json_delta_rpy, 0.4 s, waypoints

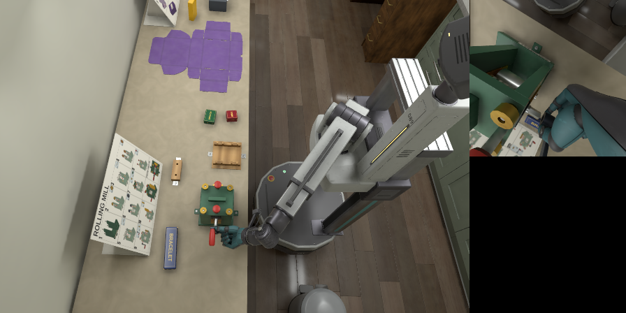R 578 383 116, 97 -23 -11, -11 2 -99, 1, tips 15 33 121, 16 67 122, 7 32 70, -8 29 64, -17 31 56. Base. Camera 592 716 1370, -7 -47 -88, -100 3 6

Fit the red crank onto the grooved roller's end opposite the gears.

{"arm": {"position": {"x": -0.6, "y": -6.0, "z": 2.0}, "rotation": {"roll": 2.5, "pitch": -0.4, "yaw": -1.0}, "grip": 0.00, "thumb": {"thumb_x": 4.9, "thumb_y": 31.8, "thumb_z": -16.9}, "index": {"index_x": 6.6, "index_y": -37.1, "index_z": -15.7}, "middle": {"middle_x": -0.1, "middle_y": 0.0, "middle_z": -0.1}, "ring": {"ring_x": 0.4, "ring_y": 0.4, "ring_z": -0.9}, "little": {"little_x": 1.4, "little_y": 0.1, "little_z": 0.8}}, "base": {"forward": -0.2, "left": -0.1, "turn_left": 0.0}}
